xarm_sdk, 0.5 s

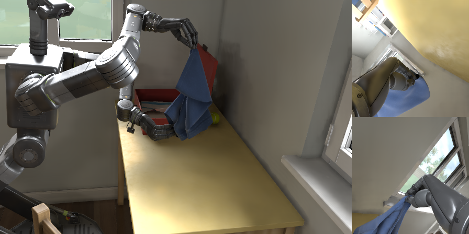R 564 -163 532, 62 -26 -74, 69 -28 67, 0, tips 14 39 125, 22 49 125, 3 49 126, -12 47 122, -28 48 110. L 529 -127 163, 100 -8 0, 8 94 34, 0, tips 14 -40 125, 23 -48 125, 4 -47 126, -13 -47 122, -28 -49 109. Base. Camera 225 -1330 818, 22 88 -43, 97 -21 8
right.set_servo_cartesian([563.7, -162.5, 531.8, 137.9, 0.2, 67.5])
right.set_gripper_position(0)
right.move_thumb(14.3, 38.6, 125.3)
right.move_index(22.0, 49.1, 125.2)
right.move_middle(2.6, 48.6, 126.1)
right.move_ring(-12.2, 46.7, 122.0)
right.move_little(-28.0, 48.4, 109.6)
left.set_servo_cartesian([528.7, -126.7, 163.4, 90.3, 70.1, 85.7])
left.set_gripper_position(0)
left.move_thumb(14.5, -40.5, 124.6)
left.move_index(22.8, -48.5, 125.1)
left.move_middle(4.1, -47.4, 125.7)
left.move_ring(-12.8, -47.0, 121.6)
left.move_little(-27.8, -48.9, 108.7)
base.move(0.0, 0.0, 0.0)

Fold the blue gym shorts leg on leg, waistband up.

right.set_servo_cartesian([563.5, -162.5, 532.2, 137.9, 0.2, 67.6])
right.move_thumb(18.3, 68.3, 112.6)
right.move_index(19.1, 33.3, 118.3)
right.move_middle(4.4, 40.8, 122.0)
right.move_ring(-12.2, 46.7, 122.1)
right.move_little(-27.9, 48.4, 109.6)
left.set_servo_cartesian([528.8, -126.7, 163.7, 90.3, 70.1, 85.7])
left.move_thumb(17.9, -67.5, 112.7)
left.move_index(18.7, -33.2, 118.3)
left.move_middle(4.6, -40.3, 122.0)
left.move_ring(-12.8, -47.6, 121.5)
left.move_little(-27.8, -48.9, 108.8)
